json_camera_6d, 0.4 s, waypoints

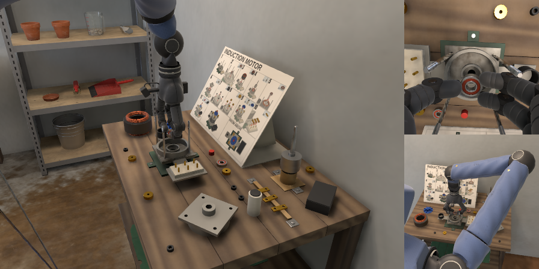R -90 -4 950, -2 89 46, -38 -43 82, 21, tips 0 -24 159, 15 19 160, -15 19 161. Base. Camera 542, 0 -88 -47
{"arm": {"position": [-0.090, -0.004, 0.950], "rotation": [-0.923, 0.165, -0.348, -0.385, -0.431, 0.816], "gripper": 0.021, "thumb": [0.000, -0.024, 0.159], "index": [0.015, 0.019, 0.160], "middle": [-0.015, 0.019, 0.161]}, "base": [0.000, 0.000, 0.000]}

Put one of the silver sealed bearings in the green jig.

{"arm": {"position": [-0.091, 0.014, 0.960], "rotation": [-0.923, 0.168, -0.346, -0.384, -0.433, 0.815], "gripper": 0.006, "thumb": [0.000, -0.020, 0.156], "index": [0.015, 0.015, 0.158], "middle": [-0.015, 0.014, 0.159]}, "base": [0.000, 0.000, 0.000]}
